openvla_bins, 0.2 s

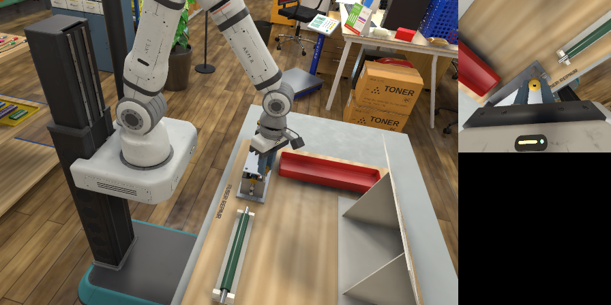R 104 43 895, -7 77 63, -74 38 -55, 23. Base. Camera 733, 7 -77 -63

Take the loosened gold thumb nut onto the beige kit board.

128 128 128 130 112 115 35 128 128 128
